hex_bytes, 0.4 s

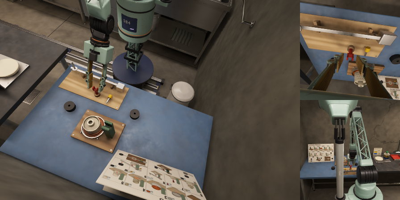R -218 744 462, -17 87 -47, 94 0 -34, 54. Camera 830, 12 88 46, 99 -13 0

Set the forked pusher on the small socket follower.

81380083A800800800B1A
